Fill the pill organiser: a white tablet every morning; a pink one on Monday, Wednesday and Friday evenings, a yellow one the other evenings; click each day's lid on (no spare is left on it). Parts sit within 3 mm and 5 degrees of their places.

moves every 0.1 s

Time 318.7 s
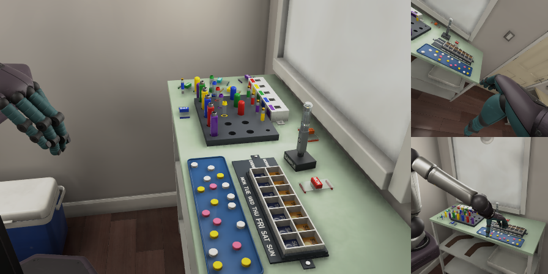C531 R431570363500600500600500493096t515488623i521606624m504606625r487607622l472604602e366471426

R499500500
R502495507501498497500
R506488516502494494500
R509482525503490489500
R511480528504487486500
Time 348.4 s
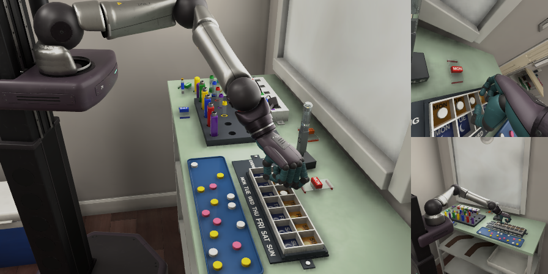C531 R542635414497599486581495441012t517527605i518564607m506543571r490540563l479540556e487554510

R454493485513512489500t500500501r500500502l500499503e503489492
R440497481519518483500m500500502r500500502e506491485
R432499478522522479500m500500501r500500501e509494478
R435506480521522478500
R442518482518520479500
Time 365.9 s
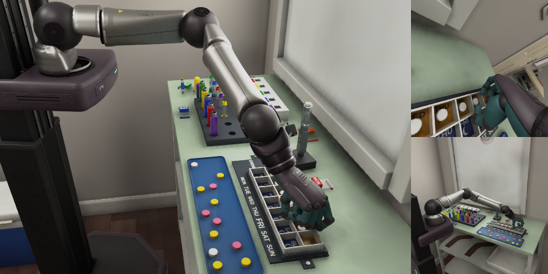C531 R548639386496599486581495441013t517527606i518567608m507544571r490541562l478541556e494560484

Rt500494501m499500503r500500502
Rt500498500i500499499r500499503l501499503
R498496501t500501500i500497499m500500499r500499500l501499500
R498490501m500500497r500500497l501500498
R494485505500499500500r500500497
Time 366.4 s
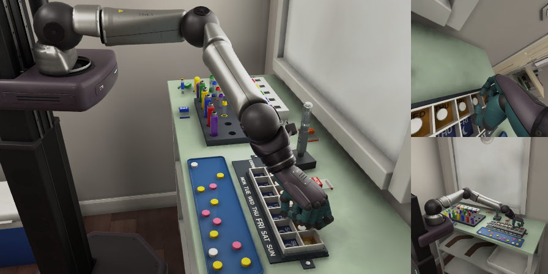C531 R548637386496599486581495441011t517528606i518565607m506544571r490541563l479540557e494560485

R487484511500498500500t501499501i500502501m500500502r500500502l500500502
R477488522502491499500m500500502r500499503l500500502e497490521
R467493532505481498500m500500502e497493521
R460497538507470497500m500500501r500500502l500499501
R459497539508462496500l500499501
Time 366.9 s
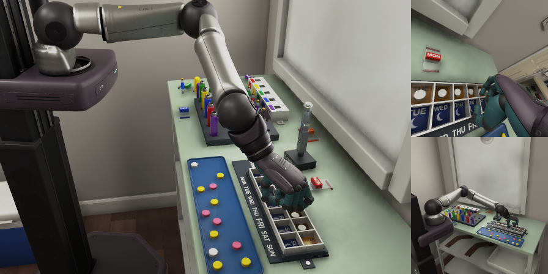C531 R538634397499600490591496458013t518527607i518567608m506543574r491540566l479539559e493556491

R459497539509458496500m500500501
R460498538511456496500e504499481
R460498538512456498500
R460499538512456500500
R460499539512455501500e504507476
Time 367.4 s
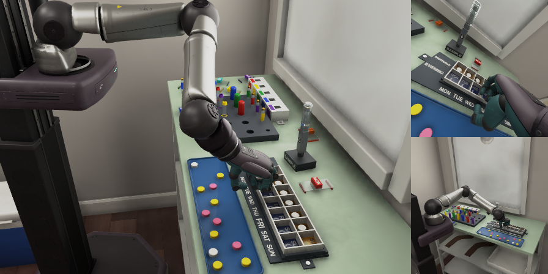C531 R523634412504600505599495514013t518527607i518567608m506543574r491540566l479539559e494555486

R460499539512455503500
R461499539511456504500
R461499539511456506500
R461500539510456507500
R461500539509456508500
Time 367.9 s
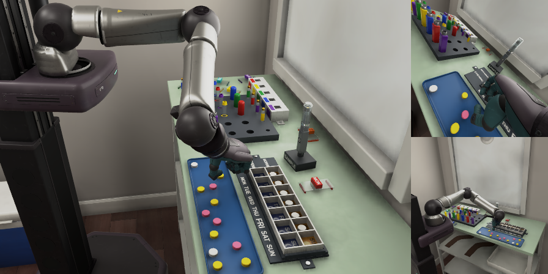C531 R509634428492598516575495566013t518527607i518567608m506543574r491540566l479539559e494559482

R462500540508456509500
R462500541507455510500
R462506540506458510500
R463516539505464509500
R469524532503474507500
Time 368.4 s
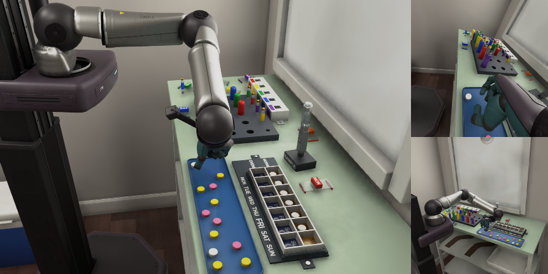C531 R494636443472595514531495595013t518527607i518567608m506543574r491540566l479539559e493563490

R479527521
R489522510
R495514503
hold
hold
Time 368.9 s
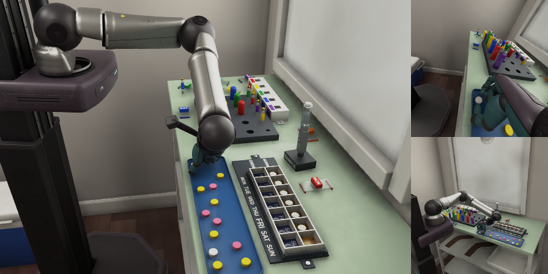C531 R490643447468594512522495597013t518527607i518567608m506543574r491540566l479539559e492568494

Re509429463
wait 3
R500500499500499500500t500505500i500495500e501496498
R501500499e502493495
Ri500495500
Rt500502500i501495500
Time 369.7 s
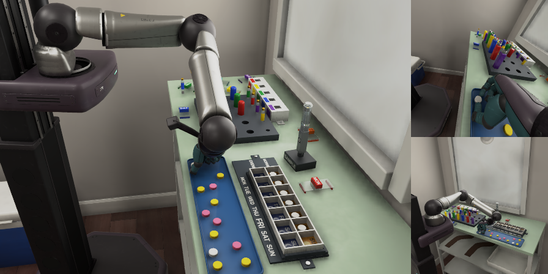C531 R491644447468594512521495598006t518532607i518562608m506543574r491540566l479539559e492566493

Ri501495500
Rt500498500i501495500
Rt500499499i500499499r499500499
R499498499t500502498i500498498m500500497r500500497l500501498
R500488499500501500500t500502498l501500497e502482497
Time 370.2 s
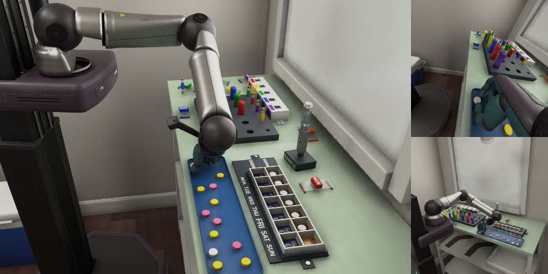C531 R491643447468594512521495598005t518531606i518559607m506544573r490540565l479539558e492566493

R502476497500504499500t500503499i500497499m500500497r500500497l501500497
R510468486499513497500m500500497r500500497l501500498
R520468472498524495500m500500497l500501498e504428453
R529476459497533493500i501496498m500500497r500500497e501421436
R535485452496539491500m500500497r500501498l500501498
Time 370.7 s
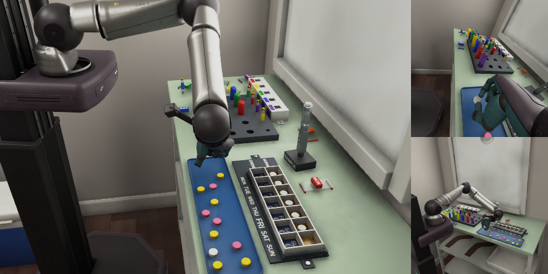C531 R497634439476596517545495589004t518532606i518560608m506544568r490540561l479540555e494547483

R538492450495542491500
R540496450493544491500
R540498450492544492500r499501499e497488479
R540498450491544493500e498493489
R540499450490544494500
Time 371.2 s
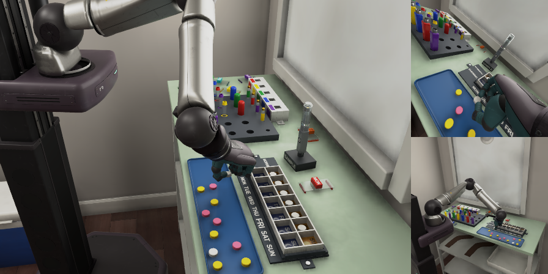C531 R514632420496599516586496551004t518532606i518560608m506544566r490541559l479541554e492536468

R540499451490545495500
R541499451489545496500
R541499451489545497500e501502515
R542499452488544498500
R542499452488544500500
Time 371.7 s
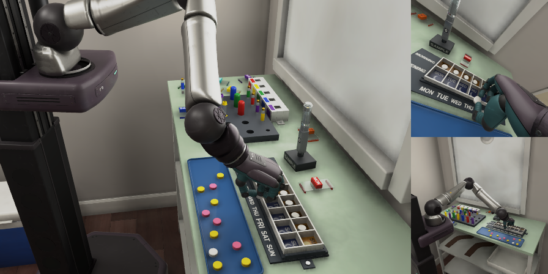C531 R530633400504600501600496495004t518532606i518560608m506544566r490541559l479541554e492535470

R543500453488544502500
R544500452488544503500
R545505452489538503500
R543510454491531502500e506534490
R533515464493520501500e505535487
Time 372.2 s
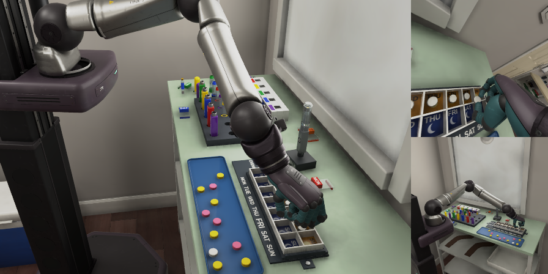C531 R546634381497599489585497447004t518532606i518560608m506544566r490541559l479541554e493541472

R521518478
R510515490
hold
hold
hold
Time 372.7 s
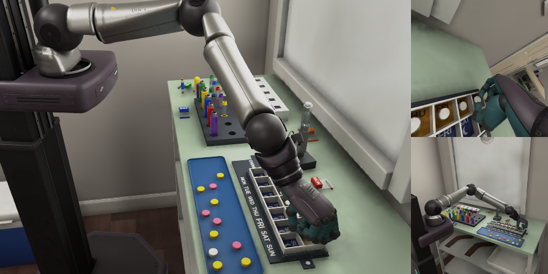C531 R550639377496599486581495442004t518532606i518560608m506544566r490541559l479541554e494549469

hold
hold
Rt499500499
Rm500500501
Rr500500501l500500501
R499500500
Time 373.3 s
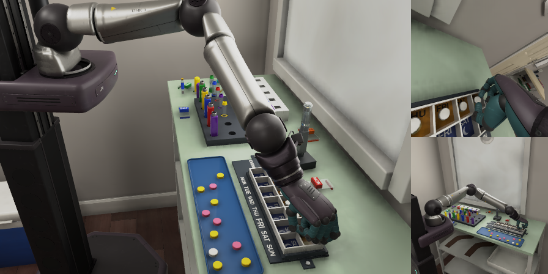C531 R550639377496599486581495442005t517532606i518559608m506544567r490541559l479541554e494549469

R499500500500501499500
hold
hold
R499500500500500500500
hold
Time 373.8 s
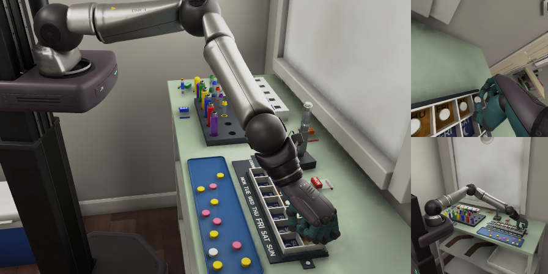C531 R550639377496599486581495441005t517532606i518559608m506544567r490541560l478541555e494549469

hold
hold
Ri500497499
Ri500499500
Rt500499500i500501500
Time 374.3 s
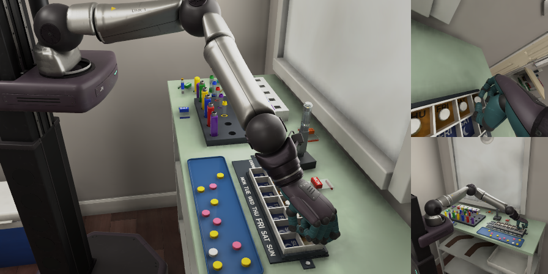C531 R550639377496599486581495442005t517532606i518559608m506544567r490541560l478541555e494549469

Rt500496501i500503499
Rt500494501i500506499
Rt500493502i499507500m500500503r500500502l500500502
Rt500493501m500500505r500498503l501498503
Rt500494501m500500505r500498503
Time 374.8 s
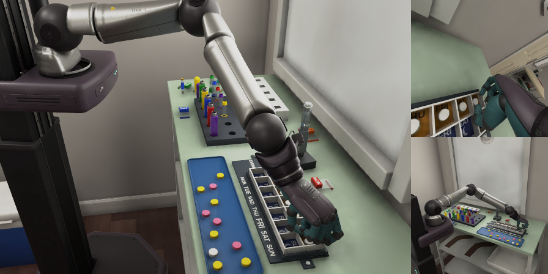C531 R550639377496599486581495441013t517527606i518566607m506543571r490540563l478539557e494549469

Rt500494501m500500504r500499503l501499503
Rt501497501r500500503
R498499501t501500500i500498499r500501501
R498494501t500501500i500497499m500500497r500501498l500501498
R497488501t500501500r500500497
R489484501501499499500t500499501i499502501m500500501r500500501l500500501
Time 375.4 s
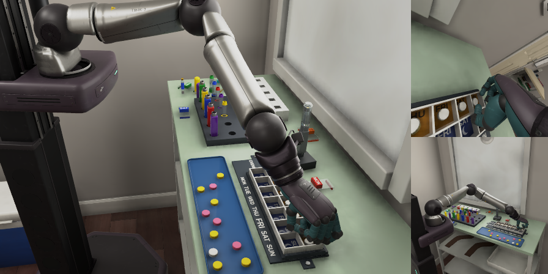C531 R550638377496599486581495442011t517527605i518564607m506543571r490540563l479540557e494548469

R476485500503498498500i499503501m500500502l500500502
R456491498511493494500r500500502e495475482
R440495495518487489500i500501500m500500501r500500501l500500501
R429497493524483486500
R427499493526481484500
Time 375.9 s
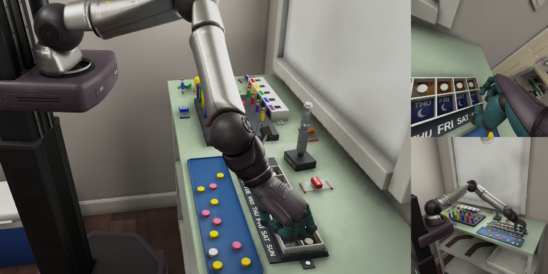C531 R534635377504600501586497449013t517527606i517567607m506543574r490540566l478539560e492539461

R432509494526482485500e480501424
R441519495523485488500e480516429
R458526497517489492500
R476524499
R489517500
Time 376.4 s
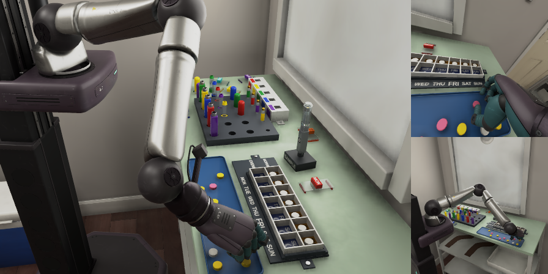C531 R514641376516594529594495465013t517527606i517567607m506543574r490540566l478539560e485542437

R495510501
hold
R499501501
hold
hold
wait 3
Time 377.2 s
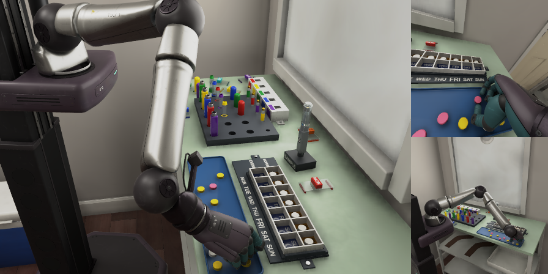C531 R513644376516594531594495466013t517527606i517567607m506543574r490540566l478539560e485544435

R499499502
hold
hold
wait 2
R499498500t500505500i500495500
hold
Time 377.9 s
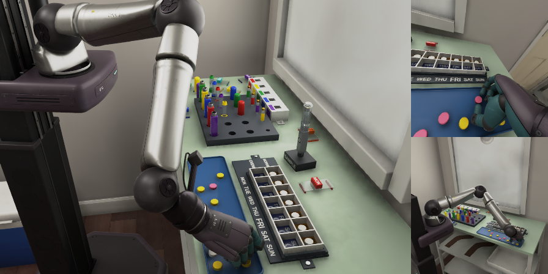C531 R513644376516594531594495466010t517529606i517565608m506543574r490540566l478539560e485544436

hold
Ri501495500
Ri501495500
Rt500497500
Rt501498500i500499500
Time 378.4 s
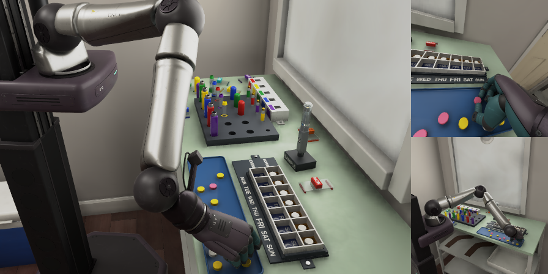C531 R513643376516594531594495466006t517530606i519559608m506543574r490540566l478539560e485544436

R500497501t501502499i500499499m500500499r500500499l501500499
R500486502499501500500t501504499i500498499m500500497r500500497l501500497
R501474506498502501500
R506467522493504502500t500503499i501496499m500500497r500500497e510470541
R512468541489507504500i501496498m500500497r500500497l500500498
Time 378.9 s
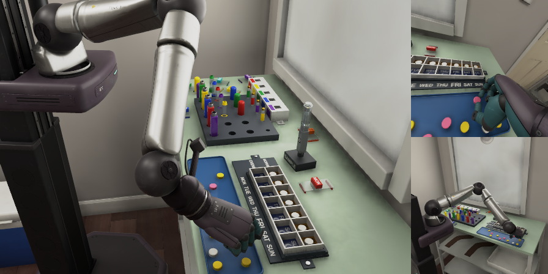C531 R514636379516595527593495464004t518532607i518559608m506543571r490540563l479539557e486539439

R518477560485509506500m500500497l500500498
R521487570484511507500m500500497r500501498l500501498e510468600
R521494575483512508500e503477607
R521498577483512509500e495484609
R521499577483512510500m500501499r500501498l500500499
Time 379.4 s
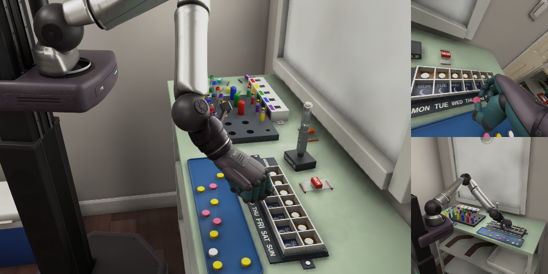C531 R523632405508600504587495451004t518532607i519559608m506543567r490541560l479540555e490527476

R522500577484511510500
R522505575485511509500
R520510569487509508500
R515516551491506506500
R509518531
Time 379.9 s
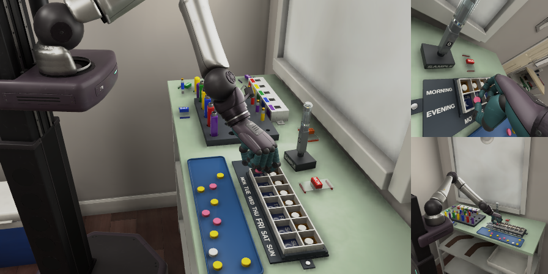C531 R531635430497599487581495442005t518532607i519559608m506544566r490542559l478540554e481525508

R503515513
R501510505
hold
hold
hold
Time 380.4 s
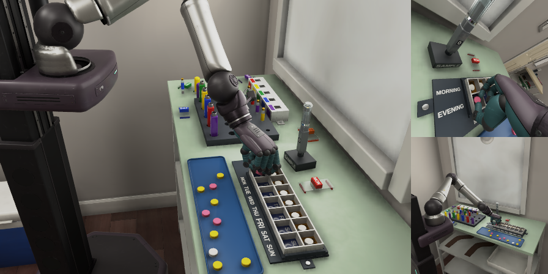C531 R531639432496599486581495442004t518532607i519559608m506544566r490542559l478540554e481528511

hold
hold
Rt500501499i500498499
Rt500500501i500499500
R499500499t500497500i500502500
Rt500495501i500504500
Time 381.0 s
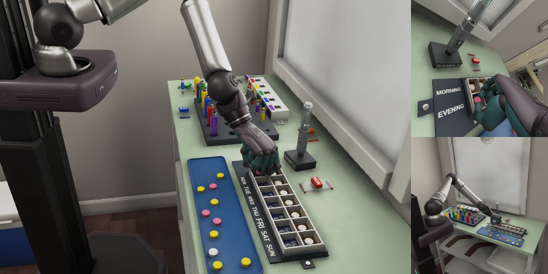C531 R531639432496599486581495442005t517532607i518560609m506544566r490542559l478540554e481528511

Rt500492501i499508499m500500502r500500502l500500501
Rt500492502m500499505r500500503l500499503
Rt500492501m500500506r500500504l500499504
Rm500500505r500500503l501499504
Rt501493500m500500503
